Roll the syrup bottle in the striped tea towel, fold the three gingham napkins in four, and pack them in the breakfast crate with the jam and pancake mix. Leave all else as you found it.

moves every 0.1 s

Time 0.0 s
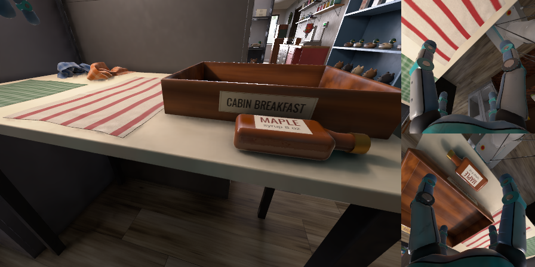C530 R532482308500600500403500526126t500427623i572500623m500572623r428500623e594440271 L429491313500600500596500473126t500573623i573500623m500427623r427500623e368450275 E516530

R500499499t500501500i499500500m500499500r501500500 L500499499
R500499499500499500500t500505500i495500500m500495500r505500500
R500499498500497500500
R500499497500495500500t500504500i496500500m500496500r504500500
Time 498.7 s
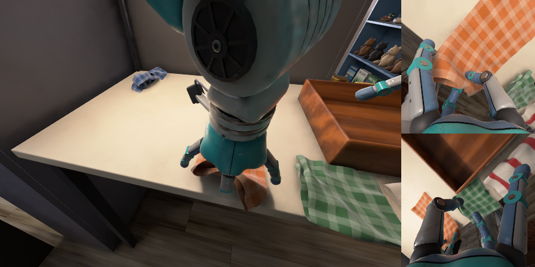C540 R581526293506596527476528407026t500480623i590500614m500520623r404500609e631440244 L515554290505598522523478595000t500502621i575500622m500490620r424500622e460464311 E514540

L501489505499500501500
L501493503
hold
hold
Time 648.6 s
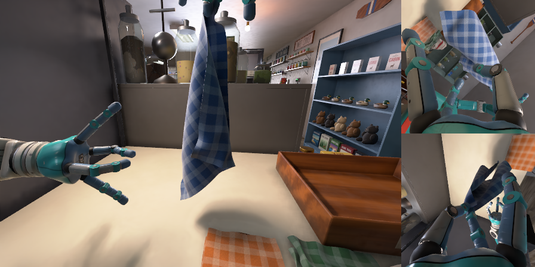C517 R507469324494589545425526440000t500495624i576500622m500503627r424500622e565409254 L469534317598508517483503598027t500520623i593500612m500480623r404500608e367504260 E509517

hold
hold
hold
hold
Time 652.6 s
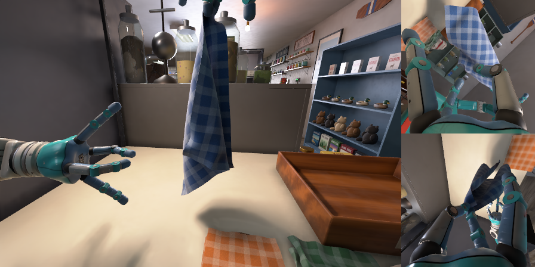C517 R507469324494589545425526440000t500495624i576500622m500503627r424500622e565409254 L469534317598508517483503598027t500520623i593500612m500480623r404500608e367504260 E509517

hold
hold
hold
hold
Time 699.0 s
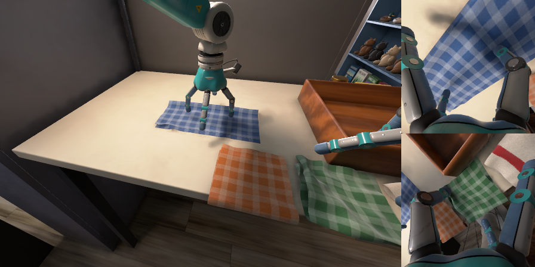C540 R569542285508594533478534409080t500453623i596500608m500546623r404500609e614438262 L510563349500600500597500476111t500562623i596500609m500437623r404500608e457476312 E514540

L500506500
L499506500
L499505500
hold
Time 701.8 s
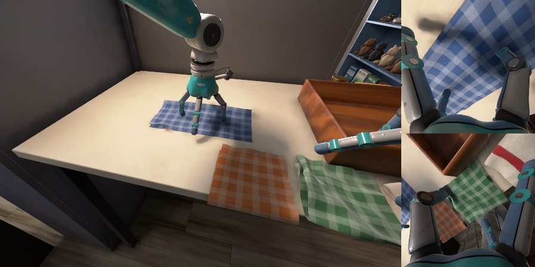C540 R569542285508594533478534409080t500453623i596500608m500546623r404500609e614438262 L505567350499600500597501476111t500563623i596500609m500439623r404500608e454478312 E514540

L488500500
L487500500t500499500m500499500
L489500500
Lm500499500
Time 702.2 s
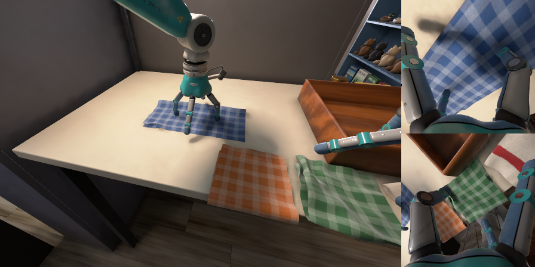C540 R569542285508594533478534409080t500453623i596500608m500546623r404500609e614438262 L501567350499600500597501476112t500563623i596500609m500438623r404500608e450477313 E514540

L498500499t500498500
Lm500499500
hold
L498500499500497500500
L497500499500492500500m500499499
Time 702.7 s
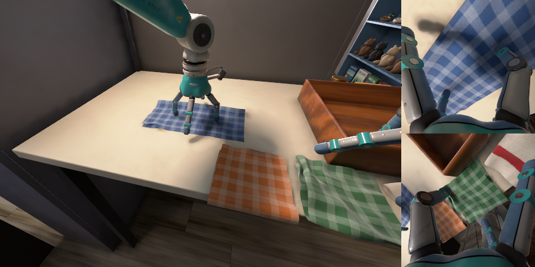C540 R569542285508594533478534409080t500453623i596500608m500546623r404500609e614438262 L500567350499600500597501478112t500562623i596500609m500437623r404500608e450476313 E514540

L497500500499488500500
L496500500499486500500
L496500499500486500500
L496500498500486500500
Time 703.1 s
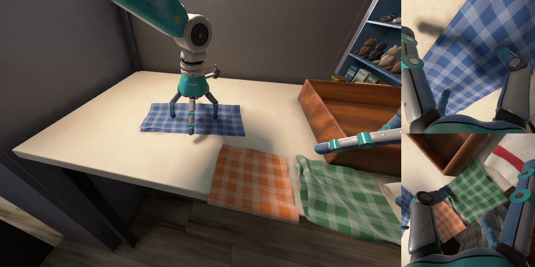C540 R569542285508594533478534409080t500453623i596500608m500546623r404500609e614438262 L499567350499600500600501496112t500563623i596500609m500437622r404500608e448476314 E514540

L497500498500486500500
L497500497500486500500m500500501
L496500497500486500500m500501501
L496500497500486500500
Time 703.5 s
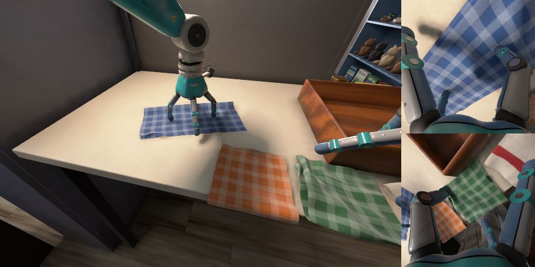C540 R569542285508594533478534409080t500453623i596500608m500546623r404500609e614438262 L498567349499600500599501516113t500562623i596500609m500436623r404500608e447475314 E514540

L496500497500486500500m500502501
L497500496500486500500m500502501
L497500496500486500500t500500501
L497500496499486500500m500502501
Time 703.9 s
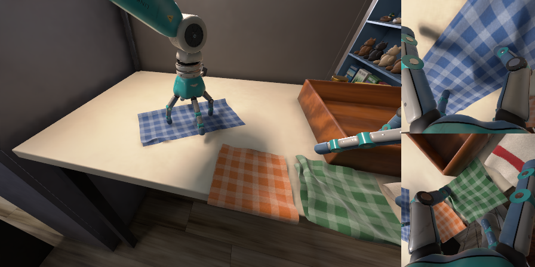C540 R569542285508594533478534409080t500453623i596500608m500546623r404500609e614438262 L497567349499600500594501535113t500562623i596500609m500436623r404500608e446474314 E514540

L497500496499486500500m500502501
L497500496500486500500
L496500495500485500500m500502500
L496500494500485500500t500498500
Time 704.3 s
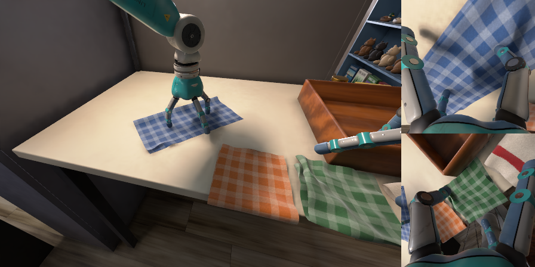C540 R569542285508594533478534409080t500453623i596500608m500546623r404500609e614438262 L495567347500600499585501553113t500563624i596500609m500437624r404500608e445472315 E514540

L496500494500485500500t500494500i499500501m500507501r501500501
L497500493500486500500t500490501i496500504m500513502r504500504
L497500493500486500500t500492501i495500504m500510502r505500504
L497500492499485500500t500496501i495500504m500506501r505500504
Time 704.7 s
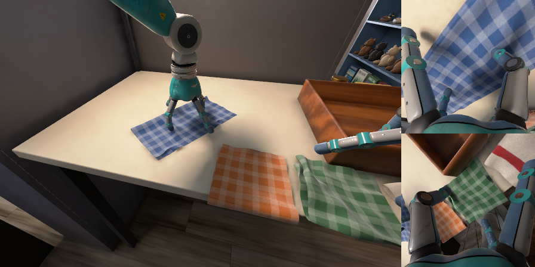C540 R569542285508594533478534409080t500453623i596500608m500546623r404500609e614438262 L494567345499600499572501569098t500556624i593500611m500444624r406500611e443470315 E514540

L497501492499485500500i495500504m500501500r505500504
L497501491500485500500t500501499i495500504r505500504
L496500491500486500500t500499499i497500502r504500503
L496500491500486500500i500500499m500499499r501500500
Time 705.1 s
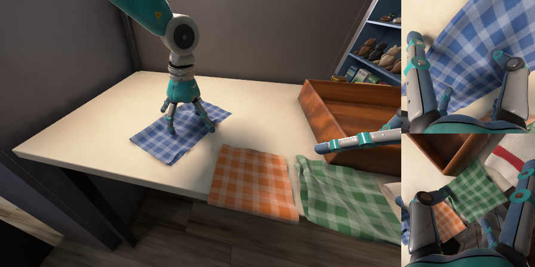C540 R569542285508594533478534409080t500453623i596500608m500546623r404500609e614438262 L493567342500600499556501583097t500557624i588500615m500446624r412500615e442468315 E514540

L497500491500485500500t500498500i502500498r498500498
L497500491500485500500i504500497m500500499r496500497
L498499491500487500500t500498500r496500497
L497500491500492500500i503500498r497500498
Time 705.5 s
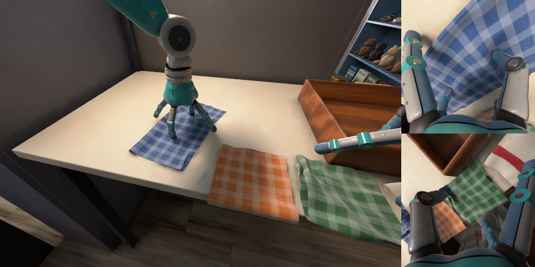C540 R569542285508594533478534409080t500453623i596500608m500546623r404500609e614438262 L492567339500600499538501593096t500556623i591500613m500446623r410500613e441466315 E514540

L498500491500495500500m500501500r498500498
L498499490500496500500t500498500i502500498r498500498
L497500489500495500500t500498500
L497500490500495500500t500498500r498500499
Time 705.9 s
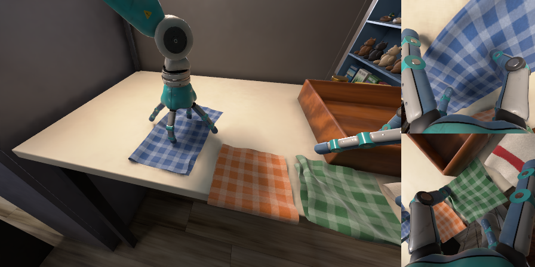C540 R569542285508594533478534409080t500453623i596500608m500546623r404500609e614438262 L491567335500600499531501595094t500555623i592500611m500447623r407500611e441464315 E514540

L497500489500496500500t500498500i501500499
L498500489500496500500t500498500
L498500489500496500500t500498500i501500500m500501500
L497500489500496500500r499500499
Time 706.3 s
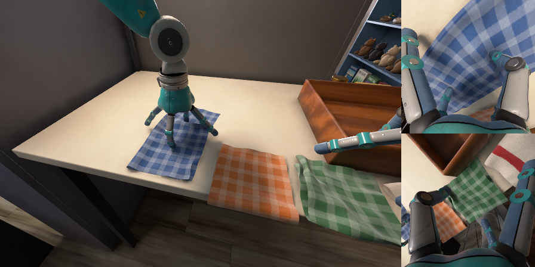C540 R569542285508594533478534409080t500453623i596500608m500546623r404500609e614438262 L490567331500600499525501597092t500553623i594500610m500448623r406500610e440462315 E514540

L497500491500497500500t500498500r499500499
L499500495500498500500
Lt500497500i501500499
L500500498i501500499
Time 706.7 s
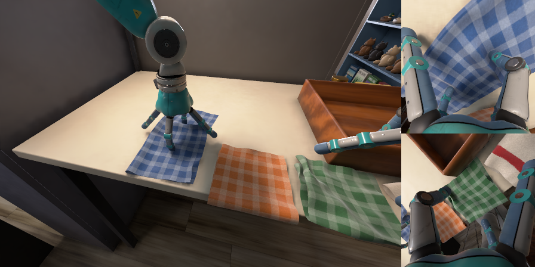C540 R569542285508594533478534409080t500453623i596500608m500546623r404500609e614438262 L489567329500600499522501598089t500552623i594500610m500449623r406500611e440461315 E514540

hold
L500499498501500500500m500501500
L500497498504500499500
L500496498507500499500
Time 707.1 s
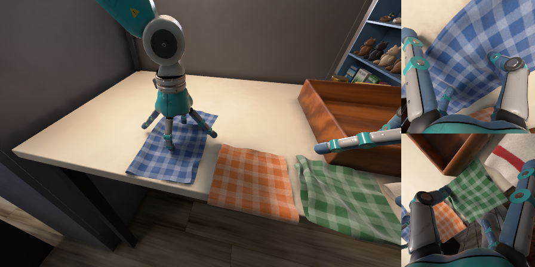C540 R569542285508594533478534409080t500453623i596500608m500546623r404500609e614438262 L489567328501600503522497598087t500550623i594500611m500450623r406500611e441459315 E514540

L500497498508500499500t500499500
L500498498508500498500
L499499498508500498500
L499500497506500499500t500499500
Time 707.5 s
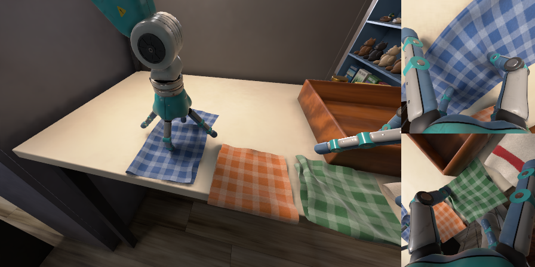C540 R569542285508594533478534409080t500453623i596500608m500546623r404500609e614438262 L489565328503599513522486597086t500550623i594500611m500451622r406500611e443454314 E514540

L499501497t500508500i503500497m500491501r497500497
L499501497t500514500m500483500
L499501496m500480500
L498502494i503500497m500479499r497500497
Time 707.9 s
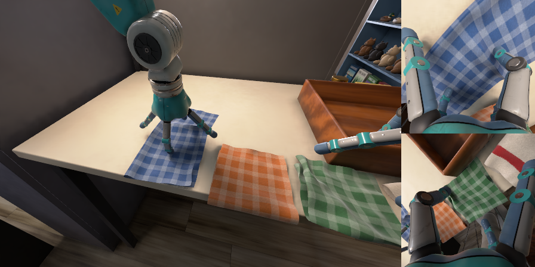C540 R569542285508594533478534409080t500453623i596500608m500546623r404500609e614438262 L489565327503599514522486596106t500562623i594500611m500442623r406500611e444453314 E514540

L498502492m500482498
L497502492m500486497
L497501493m500491498
L498500492t500499500m500496499
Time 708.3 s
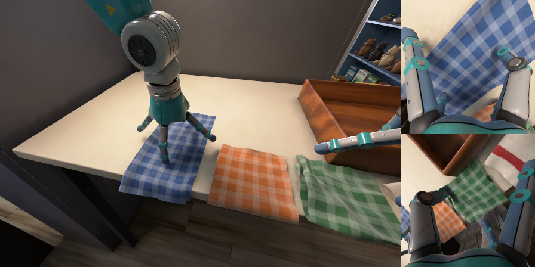C540 R569542285508594533478534409080t500453623i596500608m500546623r404500609e614438262 L488565324503599514522486597123t500564623i594500611m500427621r406500611e443453314 E514540

L498500492m500500501
L498500494m500504501
Lm500506501
L499501499m500507501
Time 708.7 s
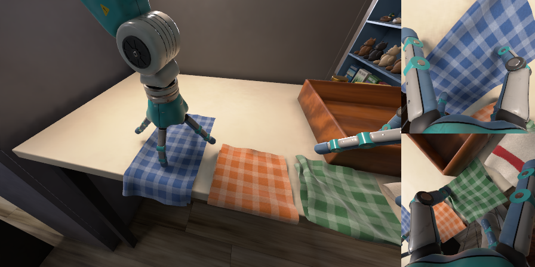C540 R569542285508594533478534409080t500453623i596500608m500546623r404500609e614438262 L488565322503599514522486597120t500562623i594500611m500429621r406500611e443452314 E514540

Lm500507501
Lm500509502
Lm500509502
L500501501500500500500m500510503
L500502502497500500500m500510503
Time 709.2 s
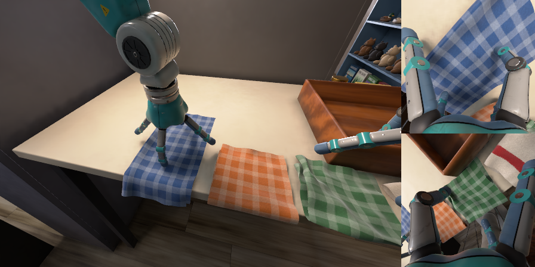C540 R569542285508594533478534409080t500453623i596500608m500546623r404500609e614438262 L487565321503599513522487597116t500562623i594500611m500432621r406500611e443452314 E514540

L500502502495500501500m500511503
L500501502495500501500m500510503
L501500501495500501500
L500500501495500501500m500506501
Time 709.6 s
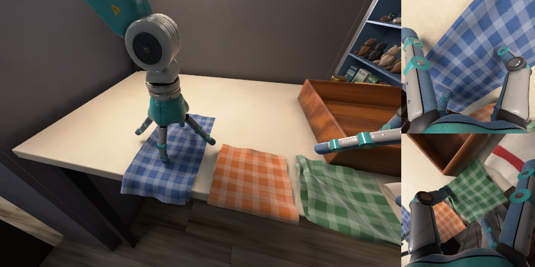C540 R569542285508594533478534409080t500453623i596500608m500546623r404500609e614438262 L488566321501600504522495597108t500562623i594500611m500441624r406500611e442455314 E514540

L500499501496500501500
L500499501m500497499
L501499501m500494499
L501500502
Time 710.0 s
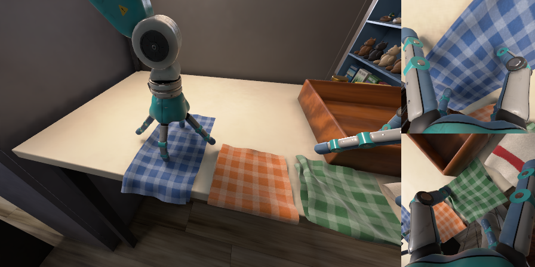C540 R569542285508594533478534409080t500453623i596500608m500546623r404500609e614438262 L488566322500600501522499598108t500562623i594500611m500441624r406500611e441456315 E514540

L501500503
L501500504
L501500504
L501500504
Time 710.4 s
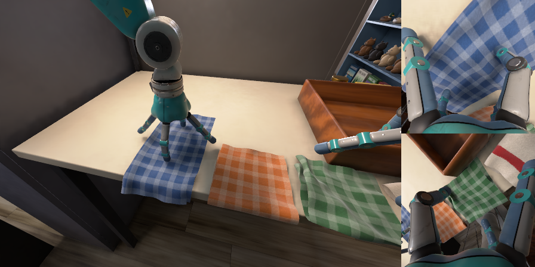C540 R569542285508594533478534409080t500453623i596500608m500546623r404500609e614438262 L488567324500600501522499598112t500562623i594500611m500437623r406500611e441458315 E514540

L501499503
L500499501m500501500
hold
hold
hold
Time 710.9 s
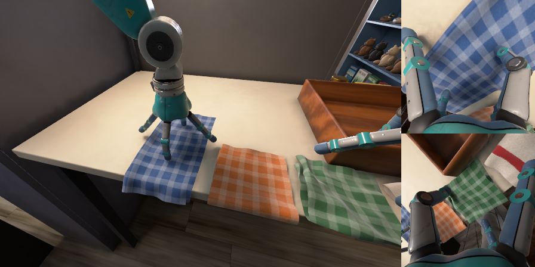C540 R569542285508594533478534409080t500453623i596500608m500546623r404500609e614438262 L488567325500600501522499598112t500562623i594500611m500437623r406500611e441458315 E514540

L500500500499500500500
L500501500498500500500m500502500
L499501500498500500500
L499500499m500501500
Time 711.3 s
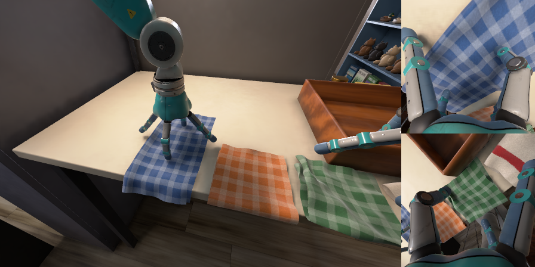C540 R569542285508594533478534409080t500453623i596500608m500546623r404500609e614438262 L488567325500600499522501598111t500562623i594500611m500438623r406500611e440459315 E514540

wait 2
Lt500500501
L500500500
hold
L500501501
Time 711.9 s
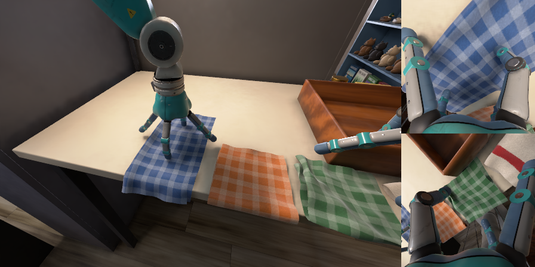C540 R569542285508594533478534409080t500453623i596500608m500546623r404500609e614438262 L488567325500600499522501598111t500562624i594500611m500438623r406500611e440459315 E514540

L500501501t500501500
L501500502
L501500503
L501500504
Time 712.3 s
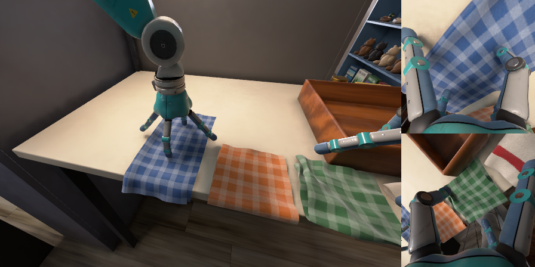C540 R569542285508594533478534409080t500453623i596500608m500546623r404500609e614438262 L489567326500600499522501598111t500562624i594500610m500438623r406500611e440459315 E514540

L501501505
L501501506
L501500504
Lt500502499
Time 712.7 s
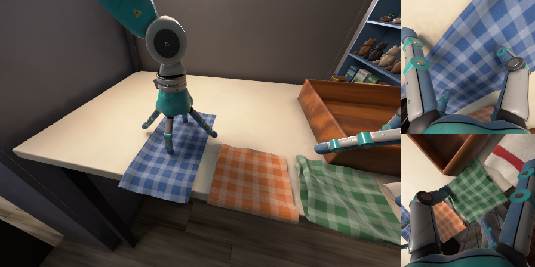C540 R569542285508594533478534409080t500453623i596500608m500546623r404500609e614438262 L489567329500600499522501598111t500562624i594500610m500438623r406500611e440461315 E514540

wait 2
Lt500501500
L499500499
L499501499499501501500i503500497
hold
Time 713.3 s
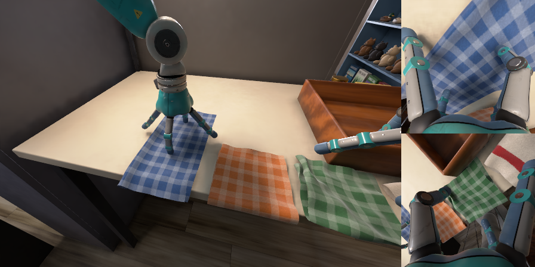C540 R569542285508594533478534409080t500453623i596500608m500546623r404500609e614438262 L489567329500600499522501597112t500564623i594500610m500438623r406500610e441461315 E514540

L500501500t500499500
Lr497500497
L500500501
L500500502t500500501
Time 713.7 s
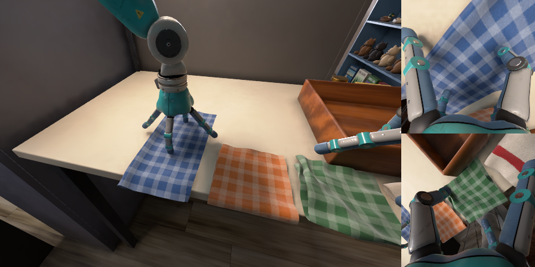C540 R569542285508594533478534409080t500453623i596500608m500546623r404500609e614438262 L489567329499600499523501597111t500563623i594500610m500438623r406500610e441461315 E514540

L500500503
L500500502
L500501501
hold
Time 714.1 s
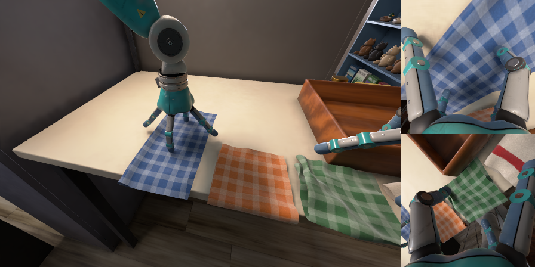C540 R569542285508594533478534409080t500453623i596500608m500546623r404500609e614438262 L490567330499600499523501597111t500562623i594500610m500438623r406500610e441461315 E514540

hold
hold
L499497499t500501500
L499493498
L500490498499499500500
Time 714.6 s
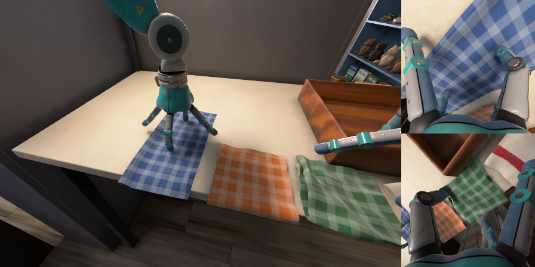C540 R569542285508594533478534409080t500453623i596500608m500546623r404500609e614438262 L489566330499600498523502597112t500563623i594500610m500438623r406500610e440461315 E514540

L500489497
L499489494503500499500
L498489490506501499500
L498489484507501498500
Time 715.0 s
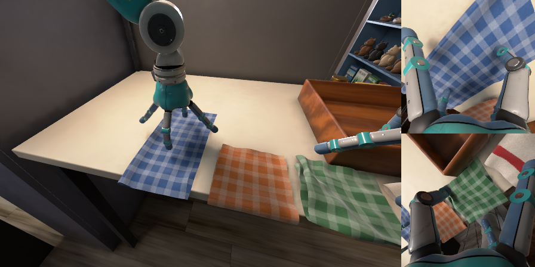C540 R569542285508594533478534409080t500453623i596500608m500546623r404500609e614438262 L489561327501600503523496597112t500563623i594500610m500438623r406500610e440455315 E514540

L497490480507501498500
L495492479508501499500e502484497
L495494479508500499500e497493499
L496496481506500498500
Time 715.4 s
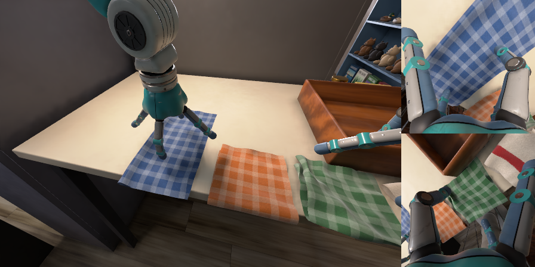C540 R569542285508594533478534409080t500453623i596500608m500546623r404500609e614438262 L487559319503599514523485596112t500563623i594500610m500438623r406500610e440449314 E514540

L497497483505500498500
L496498484505500499500
L496498485505500499500
L496499485505500499500
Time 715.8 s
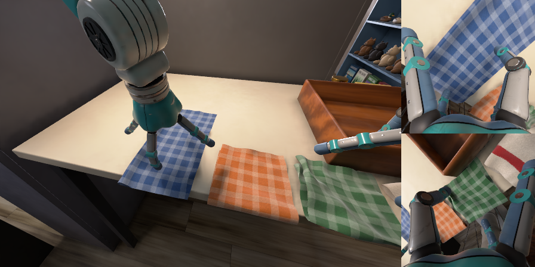C540 R569542285508594533478534409080t500453623i596500608m500546623r404500609e614438262 L486558313506597522523478595112t500563623i594500610m500438623r406500610e439449314 E514540

L496499485505500499500
L496499485505500499500
L496499486505500499500e501505501
L496499487505500499500
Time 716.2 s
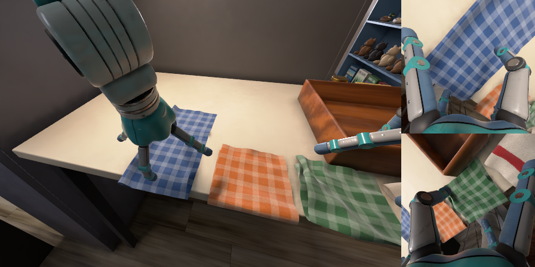C540 R569542285508594533478534409080t500453623i596500608m500546623r404500609e614438262 L484558307507595529523470593112t500563623i594500610m500438623r406500610e438451314 E514540

L497499488505500499500
L499499492
hold
hold
hold
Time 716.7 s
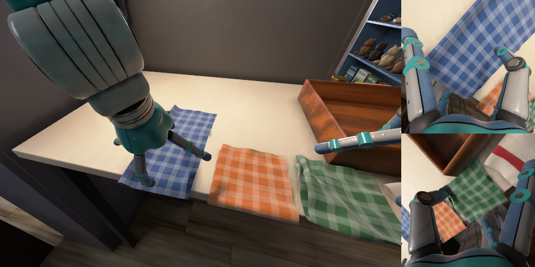C540 R569542285508594533478534409080t500453623i596500608m500546623r404500609e614438262 L484558304508594532522467592112t500563623i594500610m500438623r406500610e439453314 E514540

L498500494501500500500t500491500i502500498m500509500r498500498
L497501490502500500500t500488500m500512500
L497502488502500500500t500489500m500512500
L497502489502500500500t500493499m500505500
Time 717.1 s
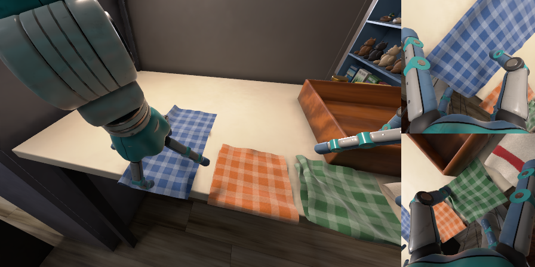C540 R569542285508594533478534409080t500453623i596500608m500546623r404500609e614438262 L483559301508594534522465591091t500553624i594500611m500448623r406500611e439456315 E514540

L497503490502500499500t500496500m500505500
L498504491502500499500t500496500m500504500e506509500
L498504492502500500500t500505500m500505500
L499504494502500500500t500498500i501500499m500513499r499500499
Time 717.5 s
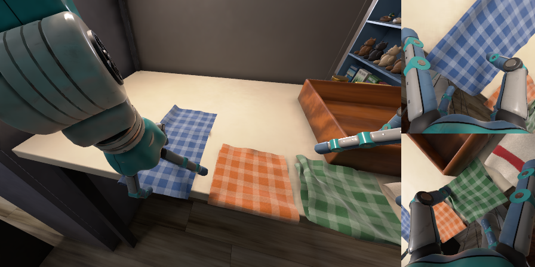C540 R569542285508594533478534409080t500453623i596500608m500546623r404500609e614438262 L482561298509593536522462590083t500549623i594500611m500453623r406500611e441459315 E514540

L499505495502500500500i503500497m500501500r497500497e500513501
L498505497502500500500t500493500i502500498m500507500r498500498e497515500
L499506498t500498500i503500497m500495501r497500497e493516501
L499508499m500496500e492515501
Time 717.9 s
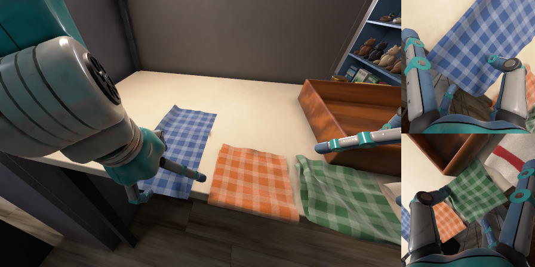C540 R569542285508594533478534409080t500453623i596500608m500546623r404500609e614438262 L482563296509592539522460589074t500546623i593500612m500458623r407500612e440465315 E514540

L499509499
L500509500
L500508499
L500505500
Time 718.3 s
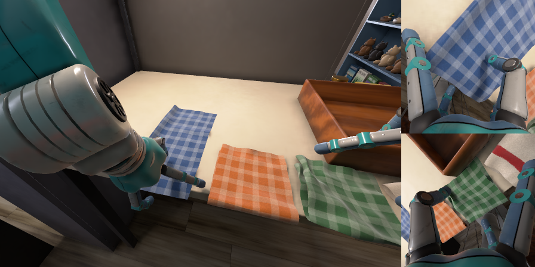C540 R569542285508594533478534409080t500453623i596500608m500546623r404500609e614438262 L482568296509592538522460589079t500547623i593500612m500454623r408500612e439470315 E514540

L500503501
L501501502
L501500505
L502499507
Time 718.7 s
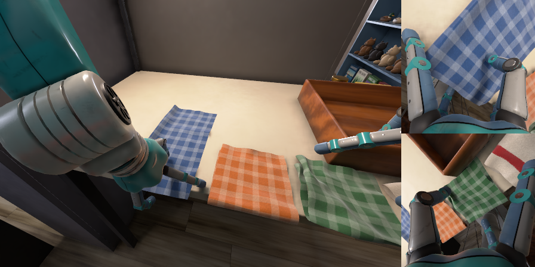C540 R569542285508594533478534409080t500453623i596500608m500546623r404500609e614438262 L482569298509592539522460589080t500547623i593500612m500454623r408500612e439471315 E514540

L502499510
L503498510
L502498506
Le503497500
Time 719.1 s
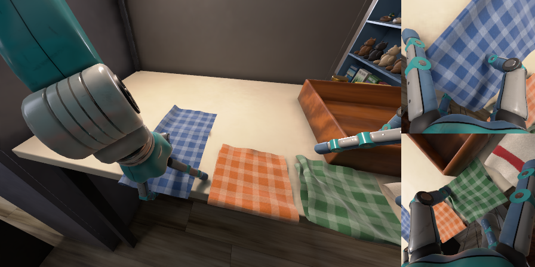C540 R569542285508594533478534409080t500453623i596500608m500546623r404500609e614438262 L484569302509592538522460589080t500547623i593500612m500454623r408500612e438469315 E514540

hold
hold
L499499499t500497500m500503500
L499500498t500488500m500512500
